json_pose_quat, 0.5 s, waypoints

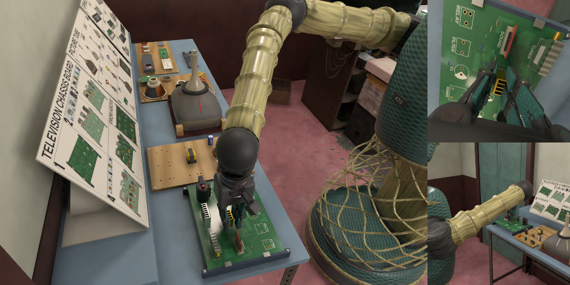R 793 262 49, 0 -1 -100, 100 10 0, 17. Camera 913 668 658, -13 -75 -65, -99 16 2
{"arm": {"position": [0.793, 0.262, 0.049], "rotation": [0.002, 0.671, 0.741, -0.002], "gripper": 0.017}}

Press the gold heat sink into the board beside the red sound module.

{"arm": {"position": [0.793, 0.262, 0.032], "gripper": 0.000}}
